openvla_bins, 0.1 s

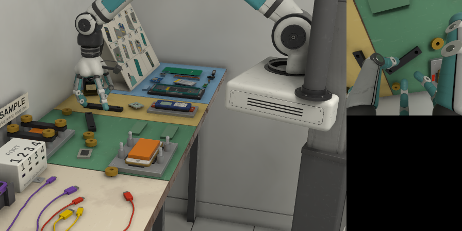R -263 -50 1619, -2 93 37, -98 5 -19, 46, tips 0 -31 146, 112 -37 130, 18 25 146, -18 26 146, -112 -36 130. Base. Camera 654, 3 -93 -37

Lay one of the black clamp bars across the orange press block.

126 135 132 128 127 127 77 128 128 128 128 128 128 128 128 128 128 128 128 128 128 128 128 128 128
